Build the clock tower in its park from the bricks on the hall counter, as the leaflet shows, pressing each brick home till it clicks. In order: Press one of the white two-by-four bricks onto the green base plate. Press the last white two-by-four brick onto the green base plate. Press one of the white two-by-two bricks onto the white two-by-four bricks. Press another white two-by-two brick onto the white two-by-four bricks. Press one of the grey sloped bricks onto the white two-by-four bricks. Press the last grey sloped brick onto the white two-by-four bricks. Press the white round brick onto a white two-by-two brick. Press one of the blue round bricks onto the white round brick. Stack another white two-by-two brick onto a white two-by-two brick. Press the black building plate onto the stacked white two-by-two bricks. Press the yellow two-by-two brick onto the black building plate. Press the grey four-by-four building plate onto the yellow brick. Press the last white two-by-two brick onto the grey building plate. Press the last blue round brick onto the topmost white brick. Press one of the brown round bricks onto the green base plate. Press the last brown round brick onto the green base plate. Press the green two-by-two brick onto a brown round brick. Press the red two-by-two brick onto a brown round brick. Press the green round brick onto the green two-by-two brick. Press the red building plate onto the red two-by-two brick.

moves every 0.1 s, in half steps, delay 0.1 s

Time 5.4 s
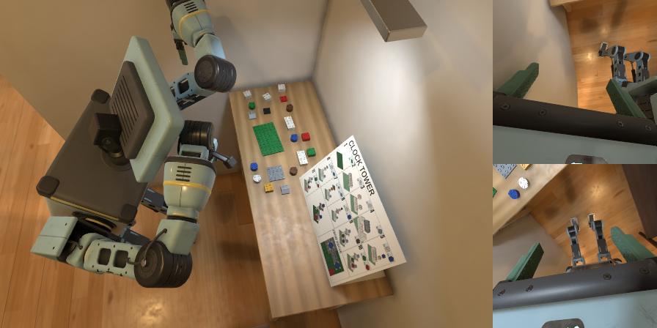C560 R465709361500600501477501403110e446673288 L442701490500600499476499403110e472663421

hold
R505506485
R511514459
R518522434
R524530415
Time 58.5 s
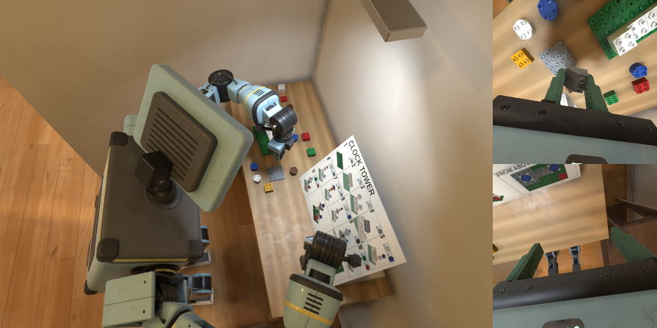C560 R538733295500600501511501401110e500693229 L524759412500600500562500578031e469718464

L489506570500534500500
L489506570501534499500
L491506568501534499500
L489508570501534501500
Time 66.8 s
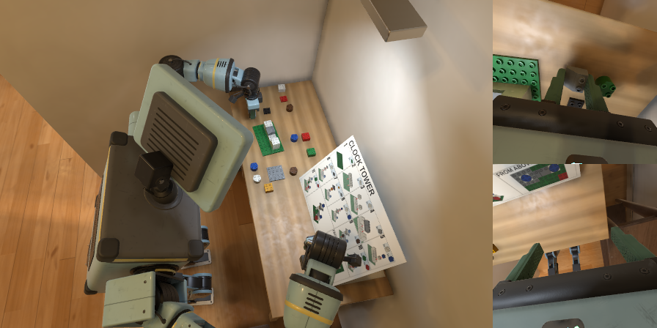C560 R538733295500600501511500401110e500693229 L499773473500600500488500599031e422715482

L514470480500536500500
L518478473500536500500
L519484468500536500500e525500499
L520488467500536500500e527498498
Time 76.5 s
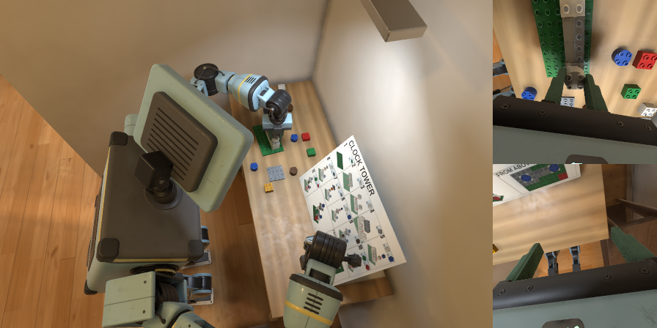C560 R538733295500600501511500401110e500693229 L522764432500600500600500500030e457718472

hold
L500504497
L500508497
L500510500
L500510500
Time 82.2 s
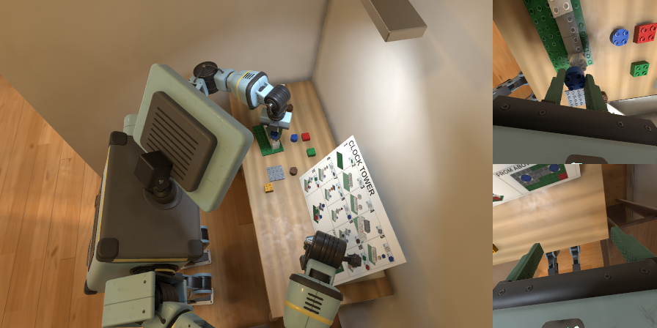C560 R538733295500600501511500401110e500693229 L522756431499600500596500473030e458716472

L500516500
L500506500499498499500
hold
L499500499500500500500
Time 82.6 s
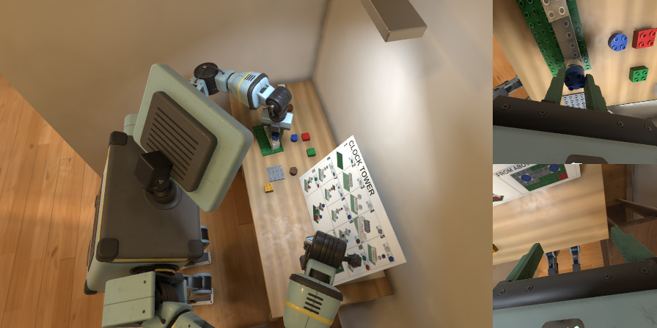C560 R538733295500600501511501401110e500693229 L522759431500600500597500474030e457717472

L499500499
L500504500
L500508500
L500510500
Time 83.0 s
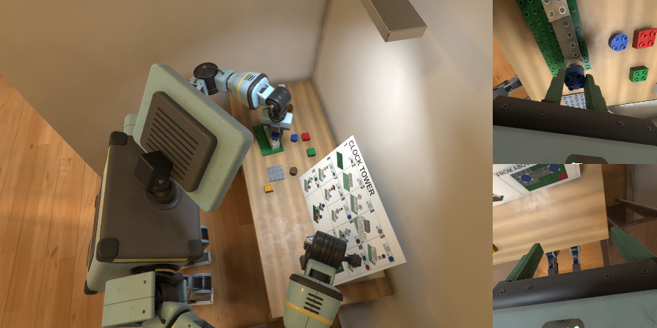C560 R538733295500600501511501401110e500693229 L522760431500600500596500474030e457717472

L500510500
L500510500
L500512500
L500518500
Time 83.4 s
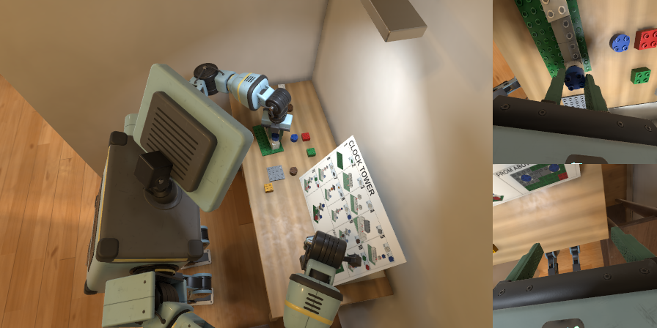C560 R538732295500600501511501401110e500693229 L522761431500600500596500474030e457718472

L499522501
hold
hold
L500510500
L500502500499500501513
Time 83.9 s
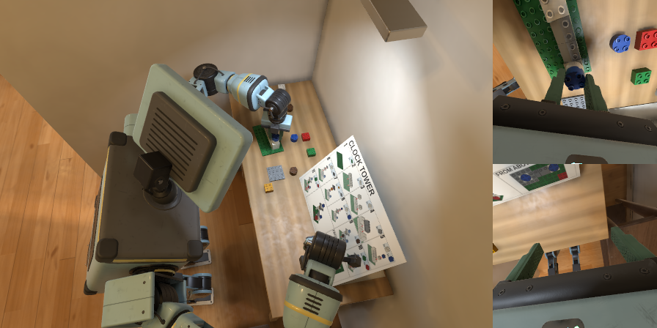C560 R538733294500600501511501401110e500693229 L522762431500600500596500474030e457718472

hold
L500500500
hold
L500494500
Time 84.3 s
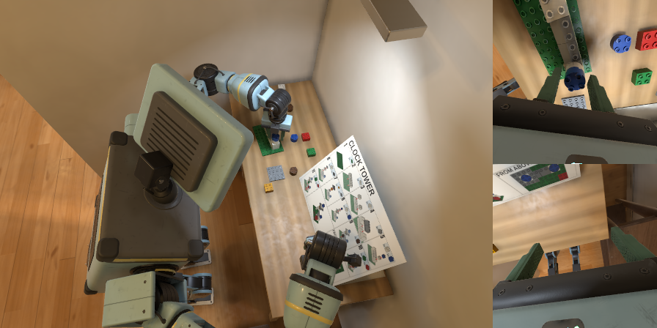C560 R538733295500600501511500401110e500693229 L522762431500600499596500474043e457718472

L500476500
L500458506503500500500
L505464538506496500503
L512484575507490501500
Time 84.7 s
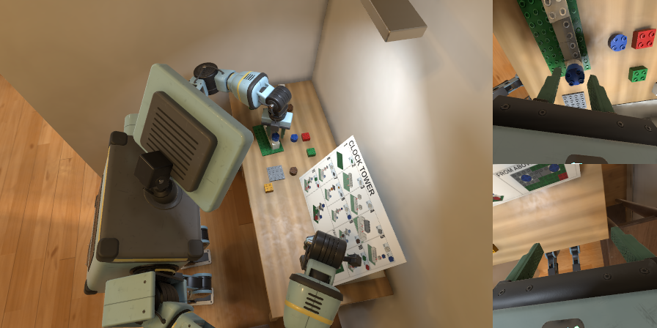C560 R538732295500600501511501401110e500693229 L522756433500600501597500474045e457716472

L517502599508488500500
L517512604511488500500e483494509
L518516607511488500500e485496508
L519516606511488500500e490498505
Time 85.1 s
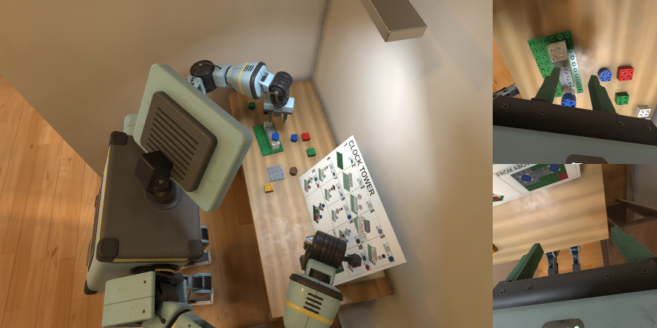C560 R538733295500600501511500401110e500693229 L525756451499600507598502482046e454715474

L519518606511488500500
L516518606511488500500
L518516607511488497500
L519518606511488497500
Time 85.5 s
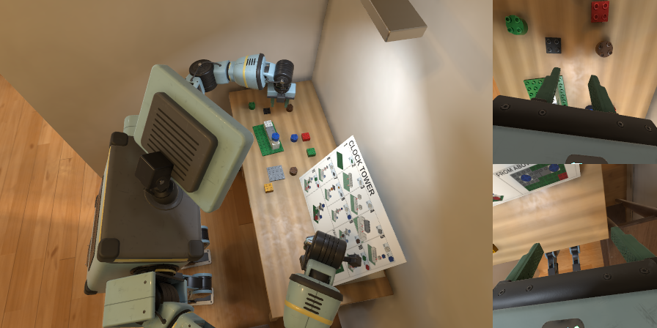C560 R538732295500600501511501401110e500694229 L529761477498599515600503492046e454715474

L519518606513488498500
L517518604513488498500
L519520600511490497500
L517524593511490497500
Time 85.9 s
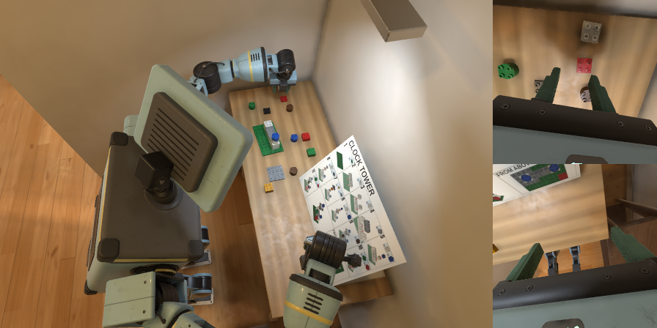C560 R538733295500600501511500401110e500694229 L533765500498598522600502502046e460716471

L513528567510492498500
L508530541507496498500
L505520518504498498500
L503506506
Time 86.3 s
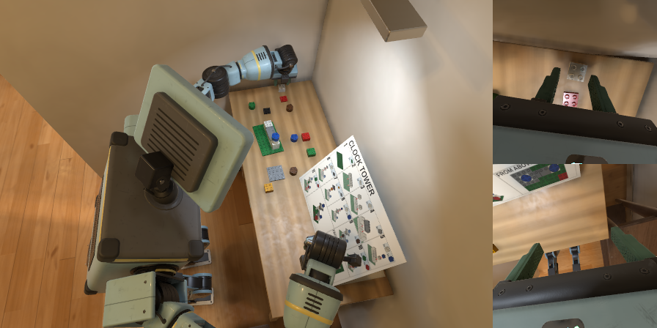C560 R538733295500600500511500401110e500694229 L535771513497596527600501507046e466718467

L503500500501500499500
hold
L500504500
L503514497
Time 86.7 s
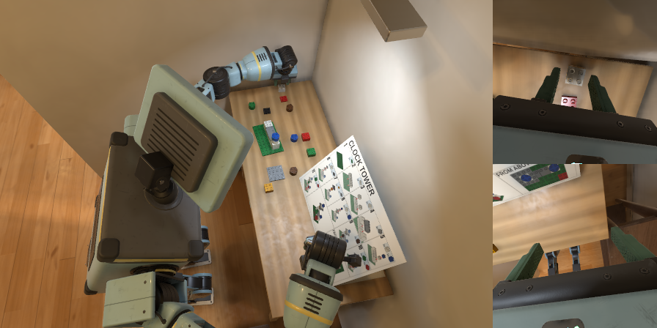C560 R538733295500600501511501401110e500694229 L535771514498596527600500507046e466718467

L506526497
L504530498
L500528500
L500516500
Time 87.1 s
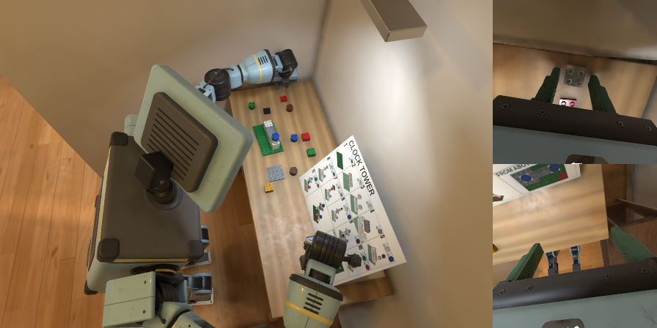C560 R538733295500600501511501401110e500694229 L536776513498596527600500507046e467720466

hold
hold
L500500500500500500460
L500500500500500500460
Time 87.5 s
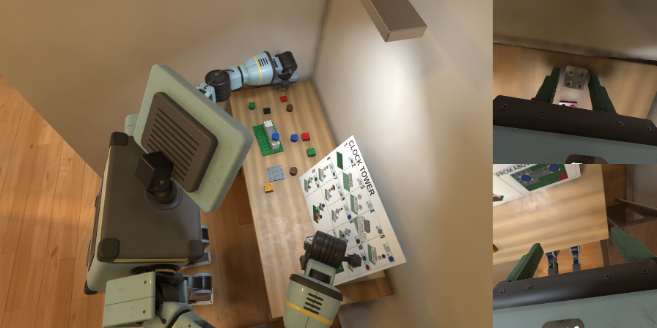C560 R538733295500600501511501401110e500694229 L536778513498596527600500507042e467721466

L500500500500500500460
L500500500500500500469
hold
hold
L499478499500498500500
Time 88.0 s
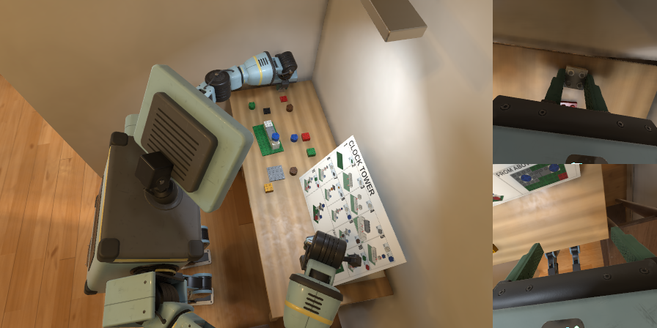C560 R538733295500600501511501401110e500694229 L536778513498596527600500507030e467721466

L497456489
L488456464500496500500
L478470438500494500500
L472476422497494500500
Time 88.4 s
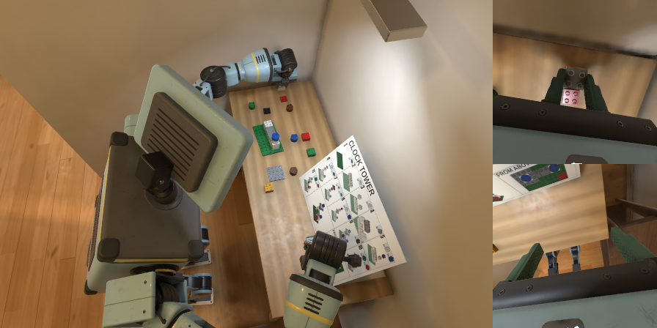C560 R538733295500600501511501401110e500694229 L533769506498596528599500510030e460718470

L469478410497492500500
L466480402499492501500e464492518
L466480399499492501500e471488514
L466478399497492500500
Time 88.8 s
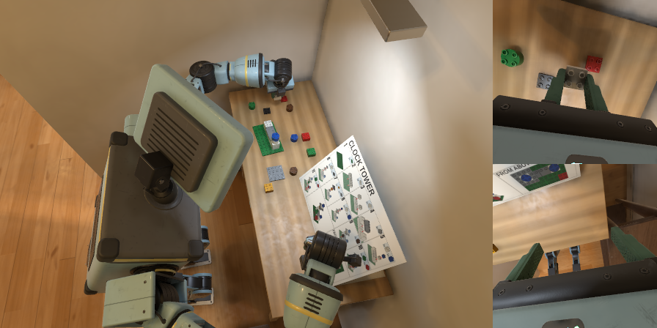C560 R538732295500600501511501401110e500694229 L527765488496596528599499515030e453717474

L466480399496490502500
L467480403499490501500
L469484408499492501500
L473490420499494501500
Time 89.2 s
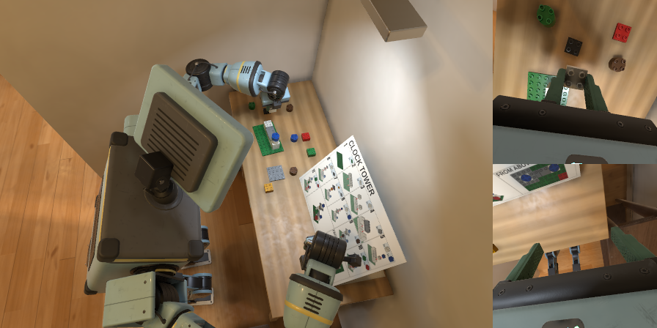C560 R538733295500600501511501401110e500694229 L519760464495596528598499522030e450715476

L478502436499494501500
L487516458
L495526482
L498524496
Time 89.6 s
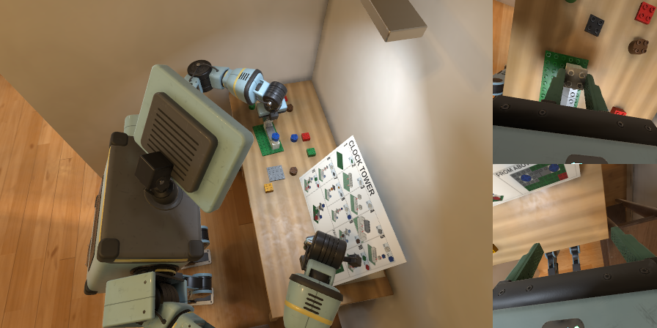C560 R538733295500600501511501401110e500694229 L516762455493596527597500524030e451717475

hold
hold
hold
L500504500
L500508500
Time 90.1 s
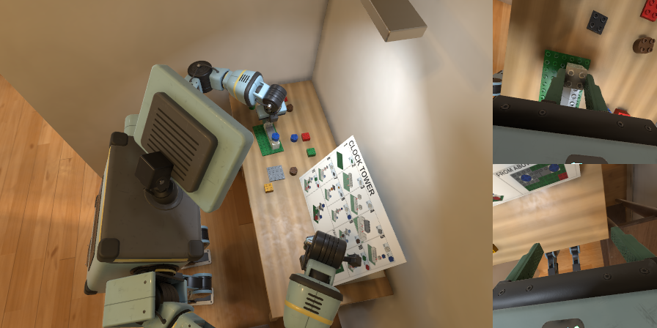C560 R538733295500600501511501401110e500694229 L516764455493596527597500524030e451717475

L500510500
L501508499
L501510499
L500514500
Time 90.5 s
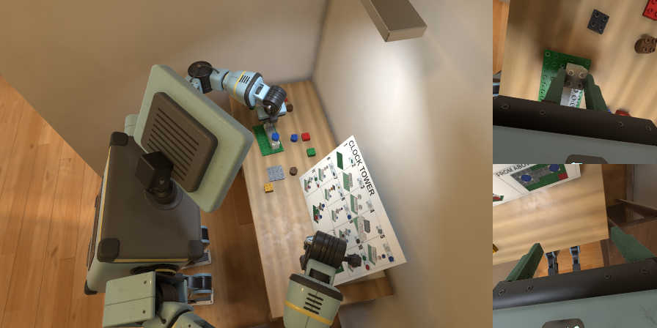C560 R538733295500600501511501401110e500694229 L516765455493596527597500524030e451718475

L500518500
L500522500
L500518500
L500518500497500500500
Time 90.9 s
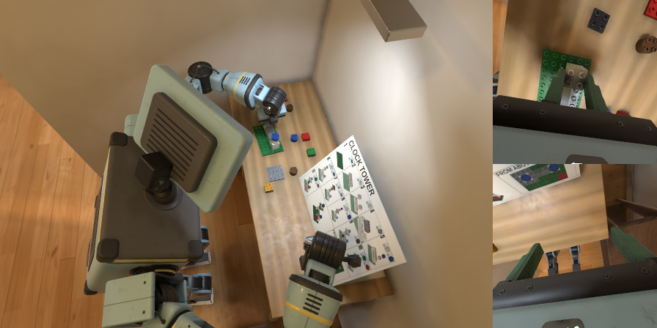C560 R537732294500600501511501401110e500694229 L516766455493596527597500525030e451718475

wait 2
L500510500
L500504500497500500513
L499502499
hold
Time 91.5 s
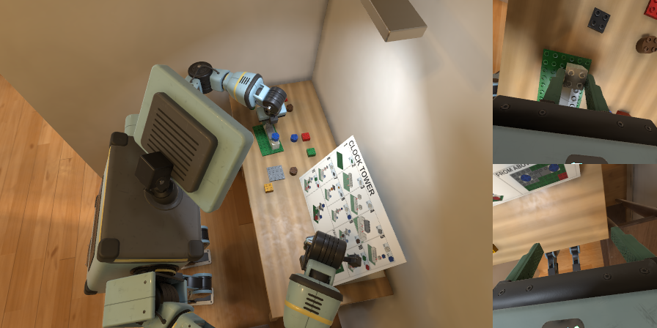C560 R538733295500600501511500401110e500694229 L516766455493596527597500525043e451718475

L500498500
L500494500500500500500
L500480500
L502466504500500500503
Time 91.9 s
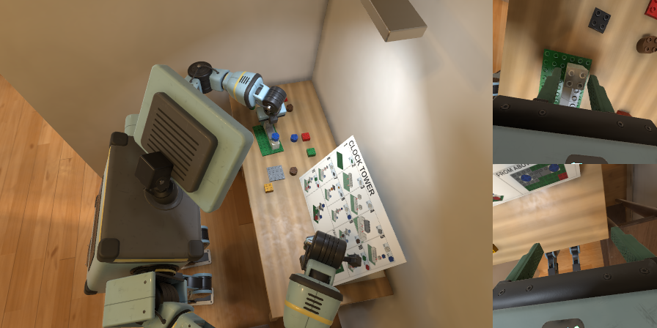C560 R538733295500600501511500401110e500694229 L516764455493596527597500525043e451718475

L502468527493504499500
L502484551483508498500
L501506572479512496500
L501522581479512496500
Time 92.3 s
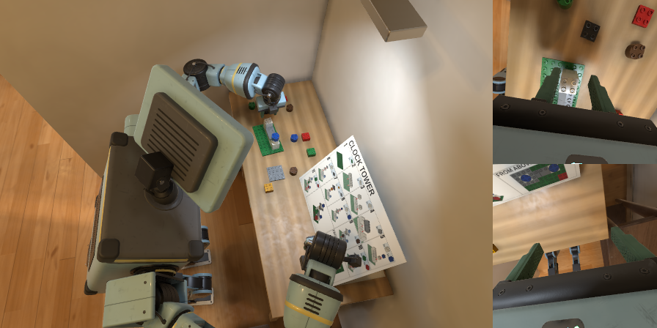C560 R538732295500600501511501401110e500694229 L516761464496599517598501519046e445716477

L501530578479512496500
L501534566481512496500
L500536547486508498500
L502532527491506497500e493498502
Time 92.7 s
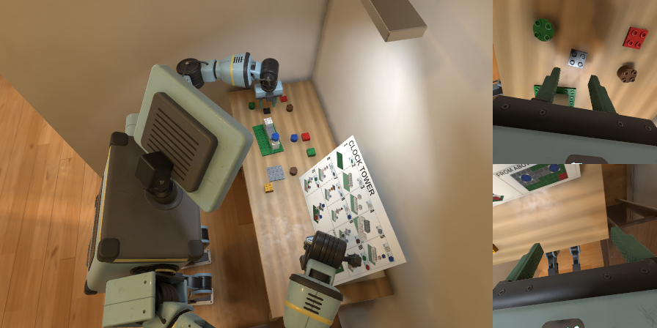C560 R538733295500600501511501401110e500694229 L516768479499600502599501511046e440717479

L500518511496504499500
L500504503499500499500
hold
hold
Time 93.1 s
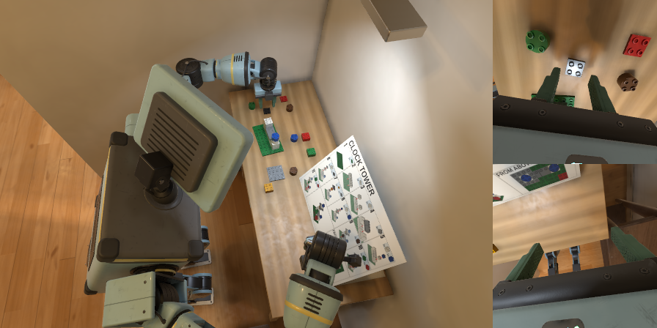C560 R538733295500600501511500401110e500694229 L516771480500600500600500510046e439717479

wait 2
L500518500
L499536501
L499542501
L500536500500502500500
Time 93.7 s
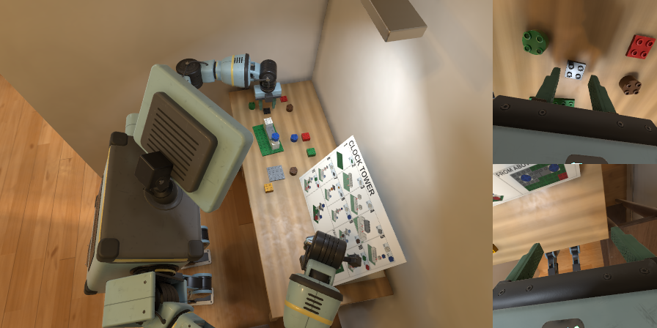C560 R538733295500600501511501401110e500694229 L516776480500600500599500510046e439718479

L500522500
hold
hold
L500500500500500500460
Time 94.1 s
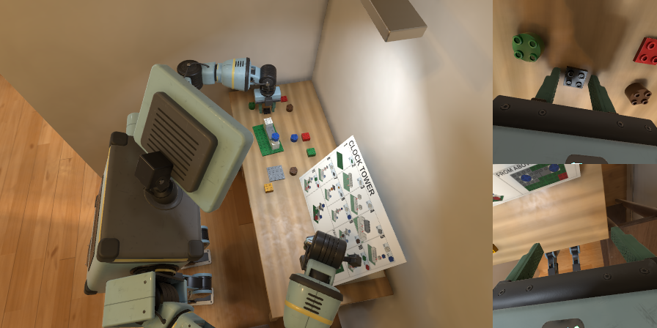C560 R538733295500600501511501401110e500694229 L516779480500600500600500509046e439719479

L500500500500500500460
L500500500500500500460
L500500500500500500469
hold
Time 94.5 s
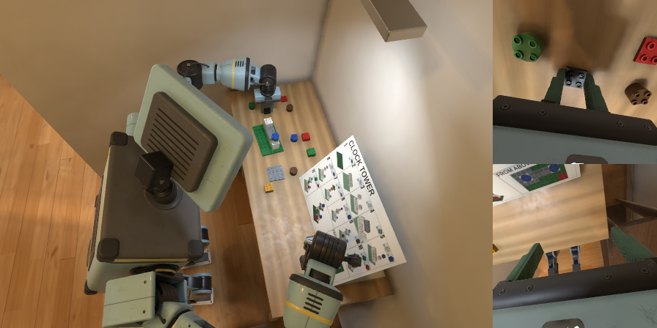C560 R538733295500600501511500401110e500694229 L516779480500600500600500509031e439719479

hold
L500480500
L500458494500498500500
L499446472500494500500
L500444448500490500500
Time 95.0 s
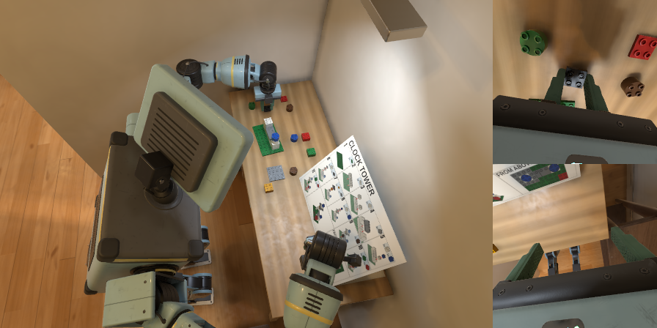C560 R538733295500600501511500401110e500694229 L516772478500600500599500511031e439717479

L499444434500488500500
L498446426499488501500
L498452429499490501500
L499462436499490501500
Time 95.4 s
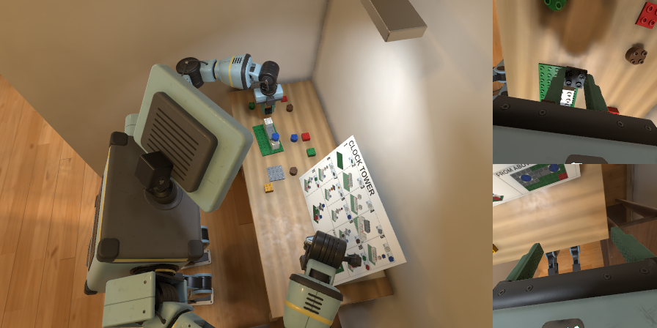C560 R538733295500600501511500401110e500694229 L516760463500600500598500520031e441716479

L500480450500492500500
L500500465500494500500
L499514480497496500500
L500520494
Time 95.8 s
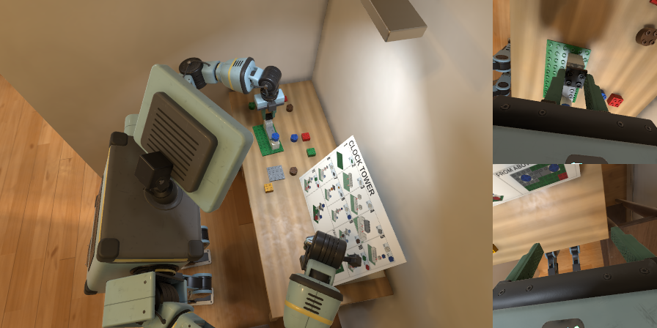C560 R538733295500600501511500401110e500694229 L516759454500600500597500525031e443716478

L499514501
hold
hold
hold
L500506500
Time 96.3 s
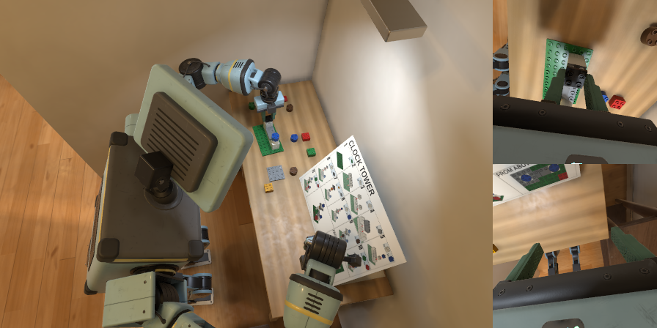C560 R538733295500600501511501401110e500694229 L516760454500600499597500525031e443716478

L501510499
L501510499
L500508500
L500510500
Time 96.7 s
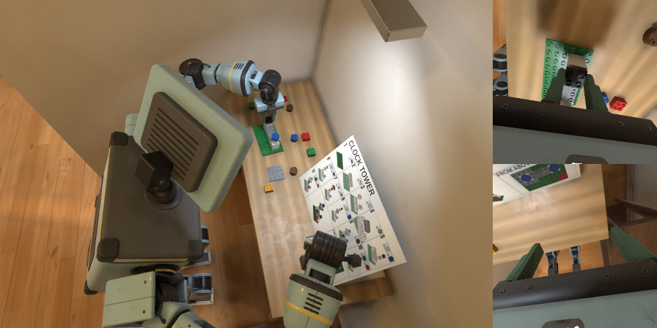C560 R538733295500600501511501401110e500694229 L516762454500600499597500525031e443717478

L500514500
L500520500
L500524500
L500526500
hold
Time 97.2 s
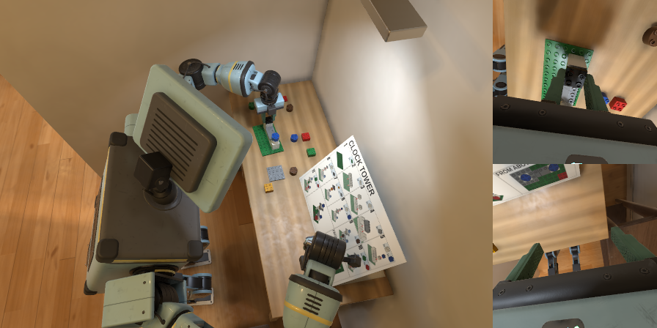C560 R537733294500600501511501401110e500694229 L516762454501600500597499525031e443717478

hold
L500512500
L500500500
L500494500e503490500
L500488500500500500500
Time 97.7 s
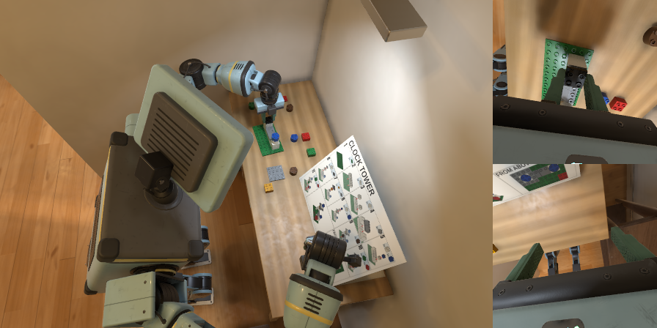C560 R538733295500600500511500401110e500694229 L516762454500600499597500525031e443716478

L499492501
hold
L501502501
hold
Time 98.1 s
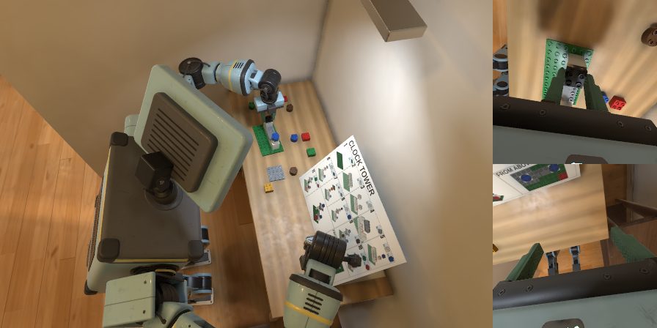C560 R538732295500600501511501401110e500694229 L516761454500600500597500525031e443716478

hold
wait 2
L500502500
L499504499
L499508499
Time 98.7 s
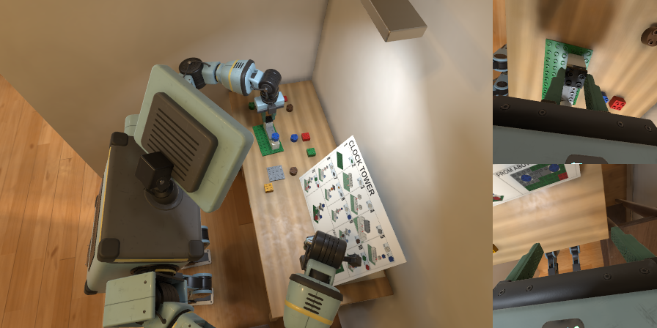C560 R538733295500600501511500401110e500694229 L516762454500600500597500525031e443716478

L500510500
L500510500
L500512500
L500518500
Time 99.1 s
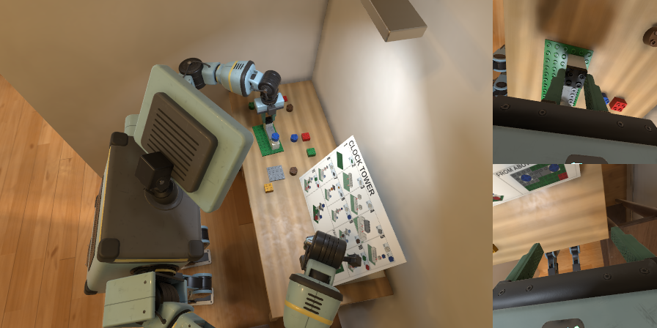C560 R538732295500600501511501401110e500694229 L516763454500600500597500525031e443716478

L500522500
hold
hold
L500510500
L500504500501500501512
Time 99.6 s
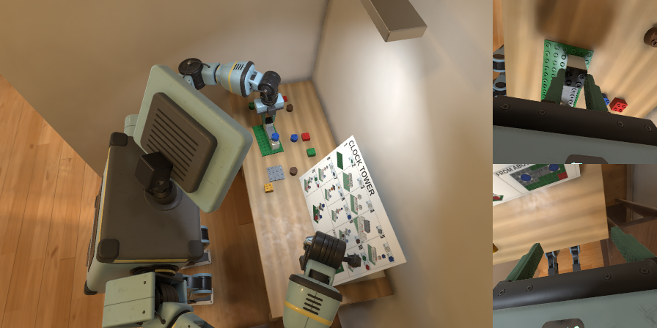C560 R538733294500600501511501401110e500694229 L516763454501600500597500525031e443716478

L500502500
hold
hold
hold
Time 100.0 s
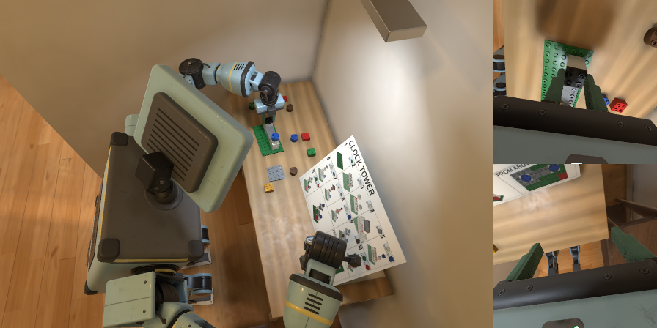C560 R538733295500600501511501401110e500694229 L516764454500600500597500525043e443716478

hold
L500496500
L500476500
L500458494500500500503
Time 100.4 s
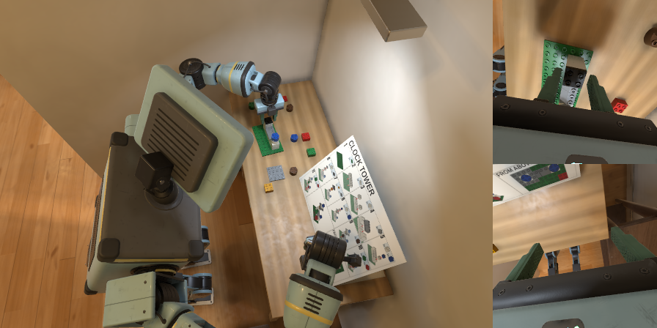C560 R538733295500600501511500401110e500694229 L516762454500600500597500525043e443716478

L499460463
L496472431500502500500
L494488410500504500500
L495498400
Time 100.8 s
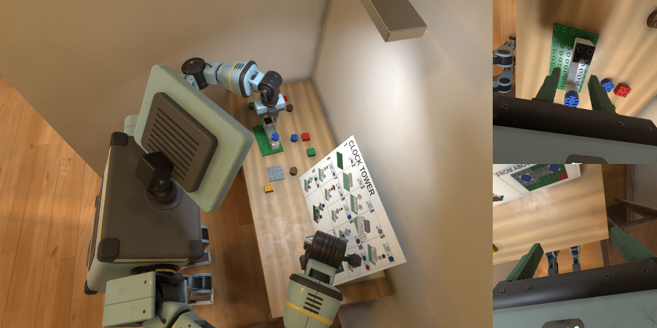C560 R538733295500600501511500401110e500694229 L515755441500600500597499523046e448715476

L494504398499502501500e546500480
L494504398499504501500
L494504398
L494504395
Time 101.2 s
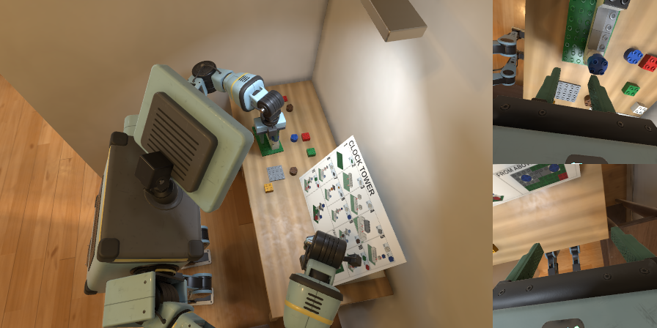C560 R538733295500600500511500401110e500694229 L514756419500600500598500521046e460716471

L495504397497502500500
L494504398497504500500
L494508401500504500500e563500447
L496518403500504500500e561502444
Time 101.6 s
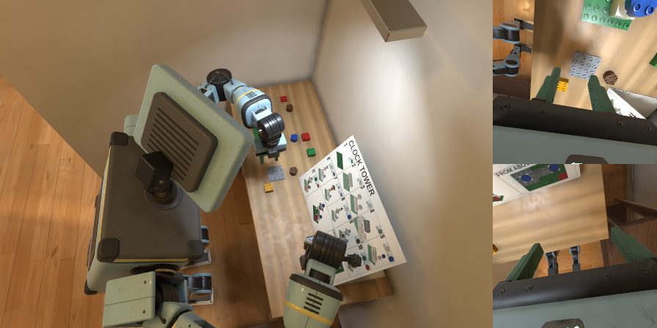C560 R538732295500600500511500401110e500693229 L513757396500600500598500519046e474717461

L496538417
L495556438499502501500
L497556465
L500548486499502499500
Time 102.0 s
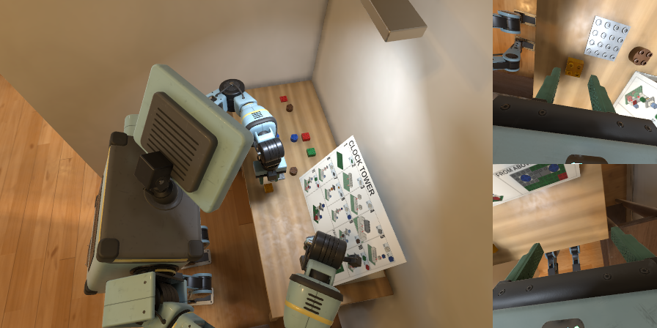C560 R538733295500600500511500401110e500693229 L512767382499600500598501518046e482722452

L500528497
hold
L500500500
hold
L500502500
L501514501500502500500
